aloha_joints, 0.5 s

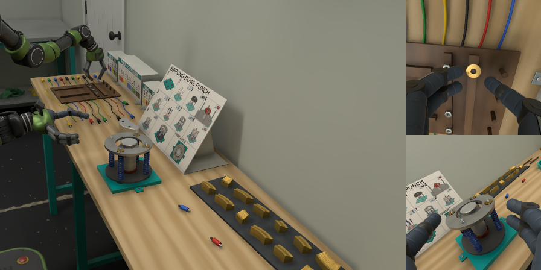R joints -59 -51 134 -106 -55 -148, 343 -222 187, 85 -53 -7, -52 -79 -32, 86, tips 0 -52 146, 12 51 146, -12 51 147. L joints 38 39 62 24 -69 142, 624 601 53, -2 -1 -100, 100 4 -2, 28, tips 0 23 146, 12 -22 147, -12 -22 146. Torso joints 638. Base. Camera 64 -1441 783, 46 77 -44, 87 -48 9
[0.670, 0.677, 1.085, 0.411, -1.213, 2.478, 0.22, 0.000, 0.023, 0.146, 0.012, -0.022, 0.147, -0.012, -0.022, 0.146, -1.028, -0.886, 2.347, -1.846, -0.958, -2.591, 0.68, 0.000, -0.052, 0.146, 0.012, 0.051, 0.146, -0.012, 0.051, 0.147, 0.638, 0.000, 0.000, 0.000]

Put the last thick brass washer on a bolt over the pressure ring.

[0.671, 0.679, 1.055, 0.408, -1.175, 2.471, 0.22, 0.000, 0.024, 0.146, 0.012, -0.022, 0.147, -0.012, -0.022, 0.146, -1.028, -0.885, 2.347, -1.847, -0.959, -2.590, 0.68, 0.000, -0.052, 0.146, 0.012, 0.051, 0.146, -0.012, 0.051, 0.146, 0.638, 0.000, 0.000, 0.000]
